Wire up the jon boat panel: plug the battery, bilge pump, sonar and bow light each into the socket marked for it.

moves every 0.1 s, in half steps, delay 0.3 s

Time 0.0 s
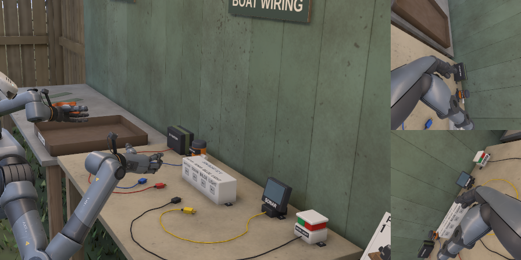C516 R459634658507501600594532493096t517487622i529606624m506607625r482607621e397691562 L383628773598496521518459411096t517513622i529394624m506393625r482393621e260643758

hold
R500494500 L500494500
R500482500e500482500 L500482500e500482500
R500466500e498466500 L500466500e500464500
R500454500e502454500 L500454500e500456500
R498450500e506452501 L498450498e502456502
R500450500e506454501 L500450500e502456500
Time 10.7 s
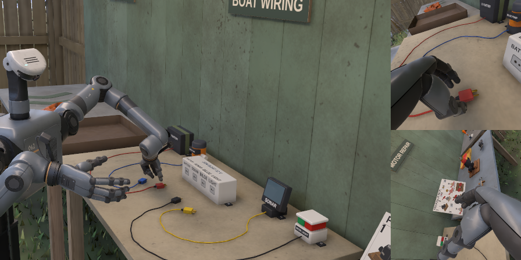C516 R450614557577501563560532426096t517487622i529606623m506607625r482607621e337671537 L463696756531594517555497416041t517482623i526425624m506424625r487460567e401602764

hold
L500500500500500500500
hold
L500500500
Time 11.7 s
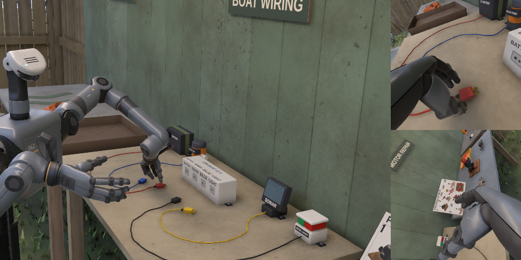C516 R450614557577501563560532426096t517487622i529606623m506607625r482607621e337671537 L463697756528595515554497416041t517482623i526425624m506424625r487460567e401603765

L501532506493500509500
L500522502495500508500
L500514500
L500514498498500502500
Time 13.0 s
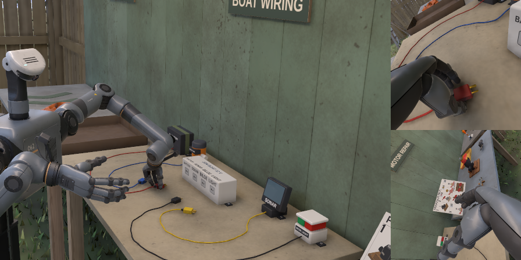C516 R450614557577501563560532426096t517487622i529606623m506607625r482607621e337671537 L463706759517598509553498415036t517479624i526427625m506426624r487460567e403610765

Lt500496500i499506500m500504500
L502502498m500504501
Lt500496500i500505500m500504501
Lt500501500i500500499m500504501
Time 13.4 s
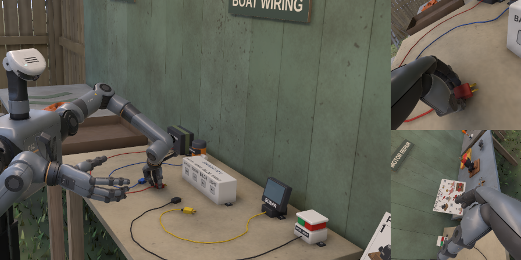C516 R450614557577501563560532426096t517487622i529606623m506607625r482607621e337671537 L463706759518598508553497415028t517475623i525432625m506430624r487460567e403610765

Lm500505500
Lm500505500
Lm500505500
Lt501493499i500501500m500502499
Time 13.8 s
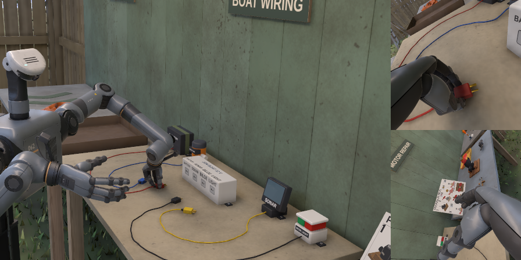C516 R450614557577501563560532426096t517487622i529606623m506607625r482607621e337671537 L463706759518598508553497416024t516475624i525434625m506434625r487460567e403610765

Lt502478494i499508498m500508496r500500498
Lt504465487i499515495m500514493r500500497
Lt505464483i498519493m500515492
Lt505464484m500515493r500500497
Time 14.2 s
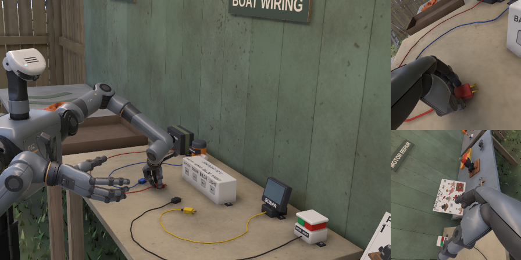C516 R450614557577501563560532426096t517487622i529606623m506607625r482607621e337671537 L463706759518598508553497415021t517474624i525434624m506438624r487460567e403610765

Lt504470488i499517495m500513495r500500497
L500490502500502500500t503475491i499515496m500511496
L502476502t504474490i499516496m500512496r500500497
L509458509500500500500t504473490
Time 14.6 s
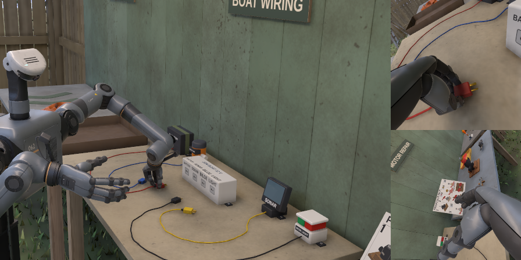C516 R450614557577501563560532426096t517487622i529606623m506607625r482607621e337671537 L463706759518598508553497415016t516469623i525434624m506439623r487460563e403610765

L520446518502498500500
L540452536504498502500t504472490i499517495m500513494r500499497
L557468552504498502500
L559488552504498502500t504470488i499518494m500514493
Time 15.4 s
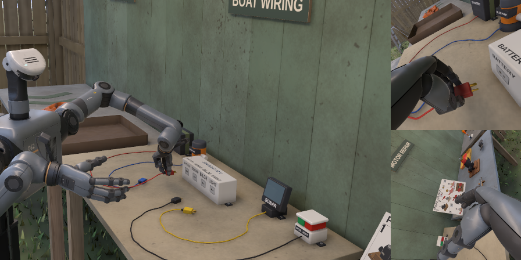C516 R450614558577501563560532426096t517487622i529606623m506607625r482607621e337671537 L477695771516598510554500416017t516470623i525434625m506440624r487459557e406611765

Lt504470488i498518494m500514494
L500500500t504471489m500513494
hold
hold
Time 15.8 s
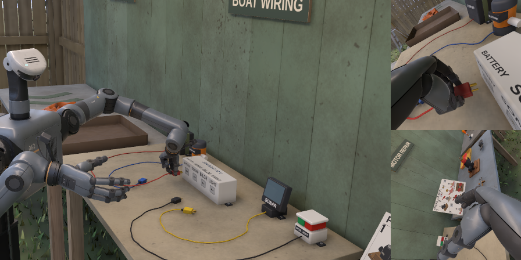C516 R450614557577501563560532426096t517487622i529606623m506607625r482607621e337671537 L480696773515598512554502416016t516470623i525434625m506440624r486457556e408615765

hold
L504498500498496498500
L512494501494492497500
L516492504492492495500
L517494506492492495500
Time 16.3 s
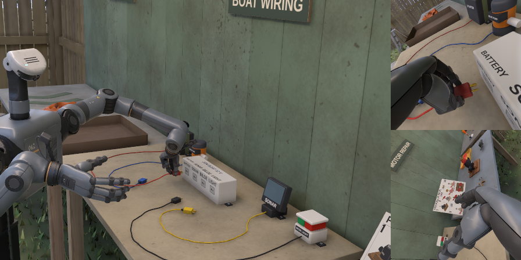C516 R450614557577501563560532426096t517487622i529606623m506607625r482607621e337671537 L480696773516598512554502416017t516470623i525434625m506440624r486457556e408615765

L514496505492492495500
L510498503492494497500
L508498505496496498500
L508498505
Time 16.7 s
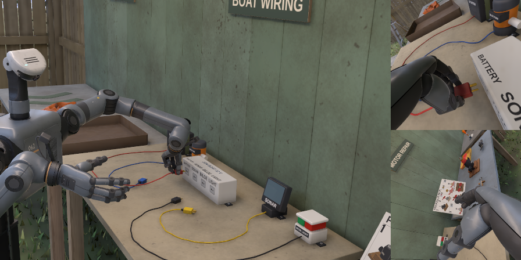C516 R450614557577501563560532426096t517487622i529606623m506607625r482607621e337671537 L484695774518598508560495420017t516470623i525434625m506440624r486457556e409616764

L508500503
L508500503
L508500503
L512500505t505468487i498519494m500515493
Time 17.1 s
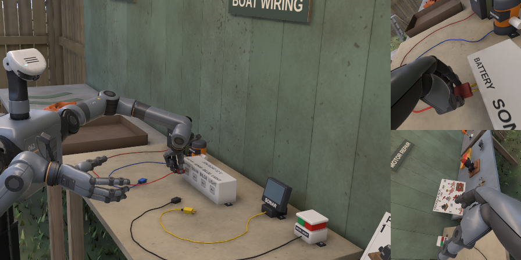C516 R450614557577501563560532426096t517487622i529606623m506607625r482607621e337671537 L485694774519598506562493422017t516470623i525434625m506440624r486457556e410617764

Lt505464484i498521493m500517492
Lt506461482i498523492m500519491
hold
Li498524491
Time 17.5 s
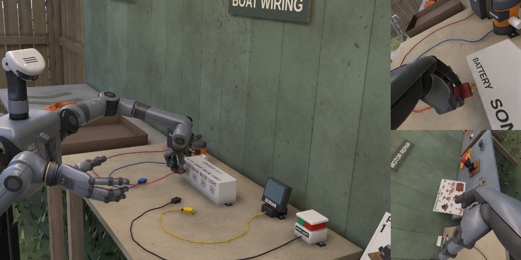C516 R449614557577501563560532427096t517487622i529606623m506607625r482607621e337671537 L486694774519598506562493422016t515470623i525434625m506439624r486457556e410618764

Lt507461481m500520490
L502500502
L492500497
L487500493
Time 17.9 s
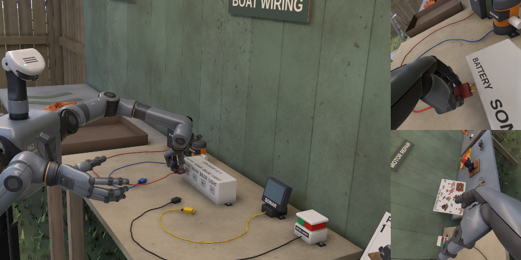C516 R450614557577501563560532427096t517487622i529606623m506607625r482607621e337671537 L486694775518598506562493422016t515469623i525434625m506439625r486457556e410618764

L483500492t506466486i498521493m500517492
L487498493t505471489i498518494m500515493
hold
L498500502
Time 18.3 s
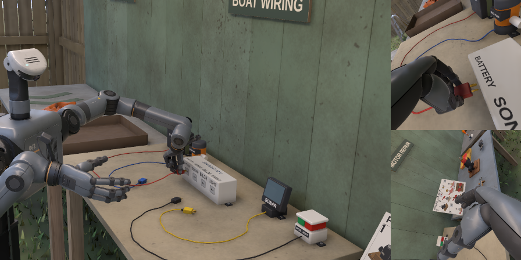C516 R450614557577501563560532426096t517487622i529606623m506607625r482607621e337671537 L483695773519598506561493421016t515470623i525434625m506440625r486457556e409616764

hold
R502500502
R500500500
L500498498
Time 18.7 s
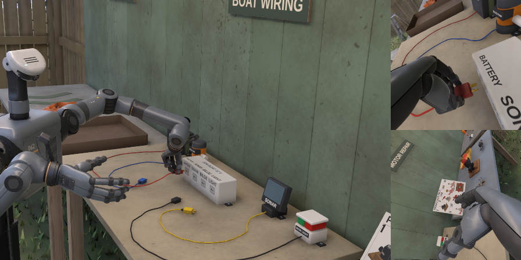C516 R450614557577501563560532426096t517487622i529606623m506607625r482607621e337671537 L483695773519598506561493421017t516470624i525434625m506440625r486457556e408615764

L504502500504500504500
L508504503509498509500
L510506503511498509500
L510504501509498509500
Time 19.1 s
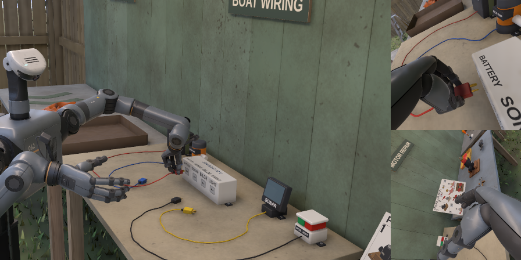C516 R450614557577501563560532426096t517487622i529606623m506607625r482607621e337671537 L483695773518598507562494421017t516470624i525434625m506440625r486457556e409616764

L508500501
L506498503502500502500
L504498504502500500500
L506500503
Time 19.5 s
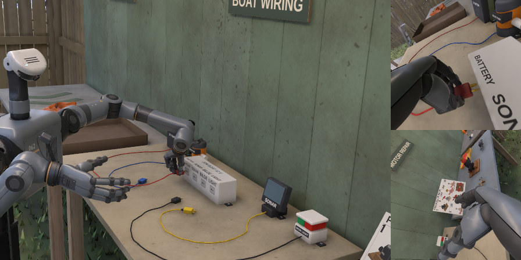C516 R450614557577501563560532426096t517487622i529606623m506607625r482607621e337671537 L485695774512598513563503422017t516470624i525434625m506440625r486457556e413621763

L510500503
L512500501
R500500500 L514500501t505468487i498520493m500515493
L518498502t505465485i498522493m500517492
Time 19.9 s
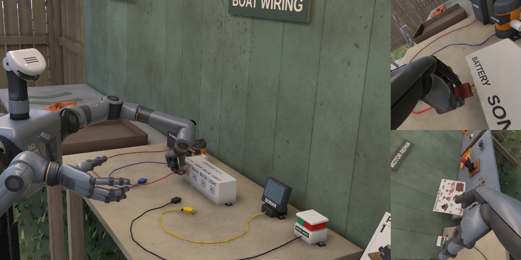C516 R450614557577501563560532426096t517487622i529606623m506607625r482607621e337671537 L486695775511598514563504422017t516470624i525434625m506440625r486457556e414622762

L524498504t506461482i498523491m500519490
L526500505t506460481i498525491m500520490
L528498505
R506502501 L534498503
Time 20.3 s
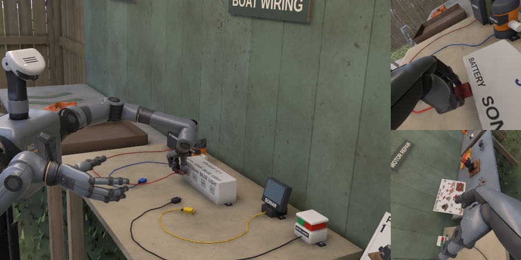C516 R449614557577501563560532427096t517487622i529606623m506607625r482607621e337671537 L488695775511598514563504423016t516469623i525434626m506439625r486457556e416624761

R508502501
L530500503
hold
hold
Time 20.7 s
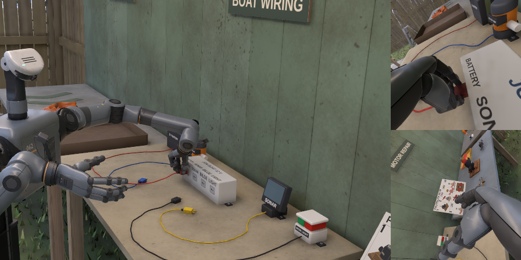C516 R449614557577501563560532427096t517487622i529606623m506607625r482607621e337671537 L489695776510599514564505423016t516468623i525433626m506439625r486457556e418625760

L530496499
L536494498
hold
hold
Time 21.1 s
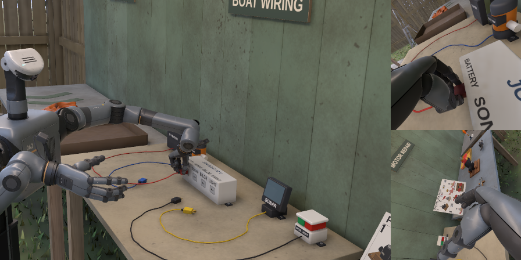C516 R449614557577501563560532427096t517487622i529606623m506607625r482607621e337671537 L489695776509599514564505423016t516467623i525432626m506438626r486457556e418626759

hold
L512496499
L494498501
L492500499t506462481i498528490m500523489
L494498497
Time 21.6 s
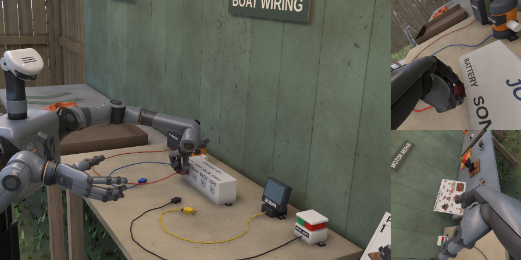C516 R449614557577501563560532427096t517487622i529606623m506607625r482607621e337671537 L489695776509599514564505423016t515467623i525431626m506437626r486457556e418625760

R498500498 L496498498
R500500500 L496498500
R502500500
R500500500 L496498498
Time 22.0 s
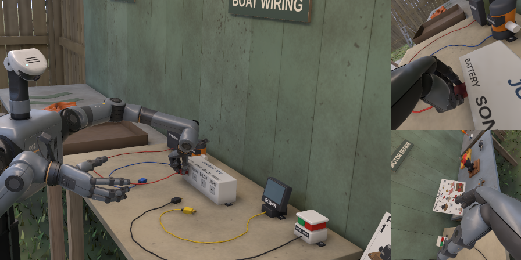C516 R450614557578501563559532426096t517487622i529606623m506607625r482607621e337671537 L489695776512598514563504422016t516468624i525432626m506438626r486457556e416623761

Lt506461481i498525491m500522489
L498498500t504473489i499517494m500512493r500501502
L498498502t501499498i500499498m500493498r500501505
L500498502t501518500i501486499m500482499r500503508
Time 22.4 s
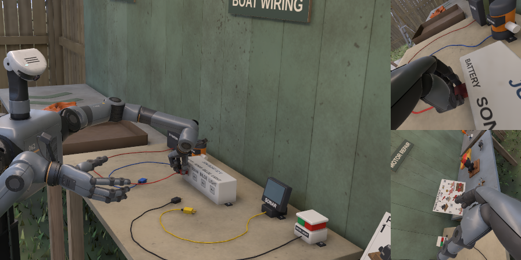C516 R451614557578501563559532426096t517487622i529606623m506607625r482607621e337671537 L489695776512598514563504422016t516468624i525433626m506439625r486457556e415623761

L498498500t501520500i502484499m500482500r500501506
L494488497t501521500i501485500m500483501r500501505
R498500500 L489476493500498500500t500509499i501494499m500492500r500501504
R498500498 L475464487504492496500t500502500i500499500r500501503
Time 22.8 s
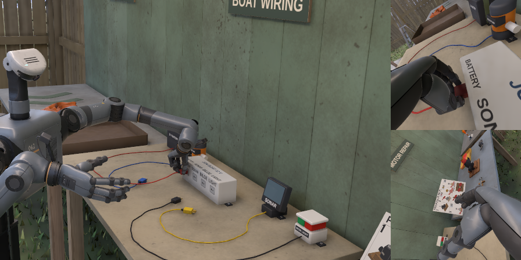C516 R450614558577501563560532426096t517487622i529606623m506607625r482607621e337671537 L488695776512598514563503422040t517481624i526423625m506426624r487459563e415623761

L456460481507486491500t500498500i500501500
L430466475509478489500i500501500
L411476471511474487500
L400492472513474487500
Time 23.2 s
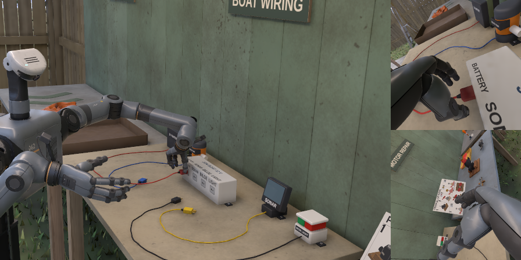C516 R450615558577501563560532426096t517487622i529606623m506607625r482607621e337671537 L484690775513598516566504425056t517490623i527417625m506418624r487460567e411617763

L396508473513474487500
L402524474513472487500
R500500500 L412534477511472487500m500501500
L430538481511472487500
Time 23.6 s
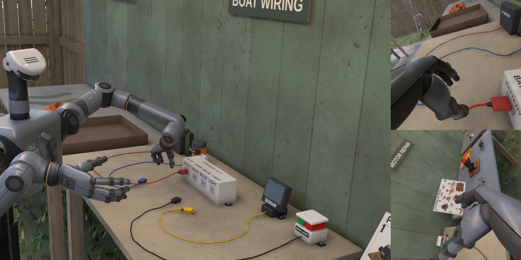C516 R450614557577501563560532426096t517487622i529606623m506607625r482607621e337671537 L465686769519594528579502438054t517488623i527418625m506418624r487460567e402603764

L449538487511474487500
L471532493509478491500
L486524497507484495500
L496514498504492496500
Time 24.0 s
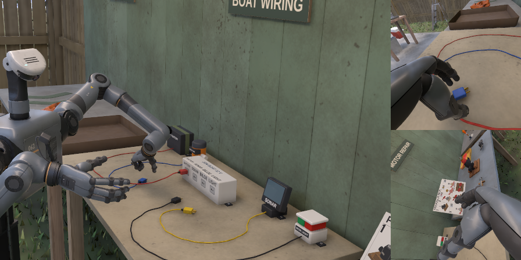C516 R450614557577501563560532426096t517487622i529606623m506607625r482607621e337671537 L448692765522588542590499455054t517488623i527418625m506418624r487460567e400600764

hold
hold
L500498500
hold
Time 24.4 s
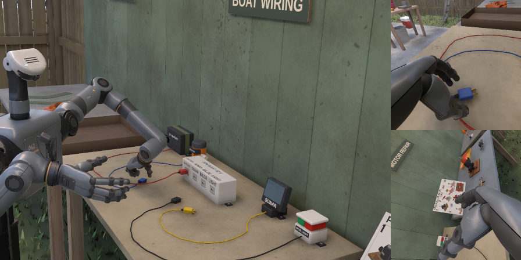C516 R450614557577501563560532426096t517487622i529606623m506607625r482607621e337671537 L445697765522585548593496464054t517488623i527418625m506418624r487460567e401604765

hold
L497506510489500505500t500495500i500505500m500505500
L494512519477500510500
L493520525473500509500t500495500i500505500m500505500
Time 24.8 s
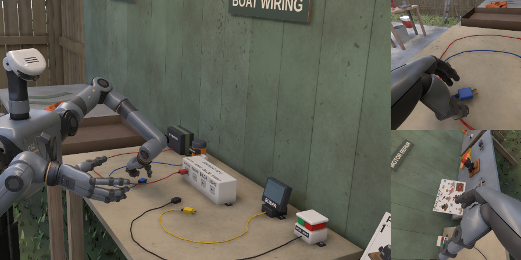C516 R450614557577501563560532426096t517487622i529606623m506607625r482607621e337671537 L445697765522585548593496464054t517488623i527418625m506418624r487460567e401604765

L494528523473500509500t500496500i500505500m500505500
L496530518473502509500t500496500i500505500m500505500
L501526510473502509500i500505500m500505500
L502518504479502508500t500496500i500504500m500505500
